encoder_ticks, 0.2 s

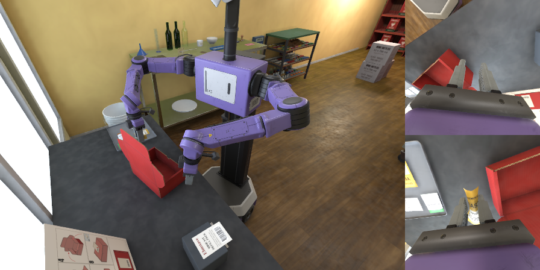R joints 94 56 77 106 -63 -91 88, 502 -227 125, 5 5 -100, 19 98 6, 25. L joints 103 42 66 93 -50 -81 16, 538 164 137, -1 -18 -98, 79 60 -12, 32. Torso joints 766. Base. Camera 908 563 763, -60 -52 -61, -65 76 -2
3121,2684,2926,3255,1326,1010,3048,25,3223,2529,2805,3106,1482,1130,2229,32,766,0,0,2048

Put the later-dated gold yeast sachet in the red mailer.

3121,2567,2928,3223,1318,1037,3095,25,3219,2531,2812,3107,1482,1124,2232,32,765,0,0,2048
